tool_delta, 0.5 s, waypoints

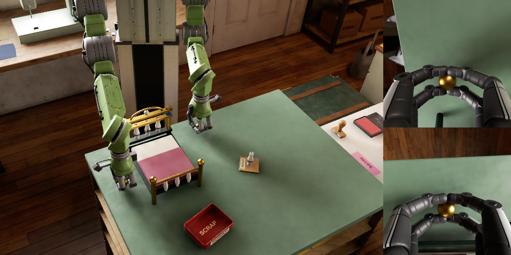R -194 1102 875, 0 100 0, -46 0 89, 0, tips 19 -6 130, 18 7 130, -18 4 130, -18 -7 129. L 66 1099 1155, 0 100 0, 49 0 -87, 0, tips 18 6 130, 18 -5 130, -18 -6 130, -18 6 130. Base. Camera 1117, 2 69 73, 100 -3 0

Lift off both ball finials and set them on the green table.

R500501507500500500500t500500498i500497497m500496496r500504497 L500499511500500503500t500500498i500505496m500505496r500495496 B500500500
